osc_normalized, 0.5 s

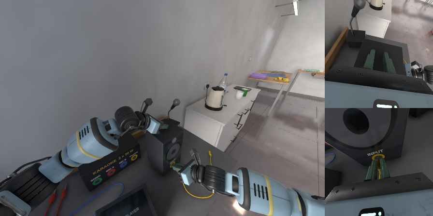R 541 -72 829, 58 58 -57, 65 -75 -10, 11. L 625 -6 1035, 56 -63 -54, -75 -66 0, 24. Base. Camera 192 0 1363, 88 0 -47, 0 -100 0

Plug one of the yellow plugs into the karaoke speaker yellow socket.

[0.037, 0.028, 0.006, 0.000, 0.000, 0.000, 1.00, 0.000, 0.000, 0.000, 0.000, 0.000, 0.000, 0.56, 0.000, 0.000, 0.000]
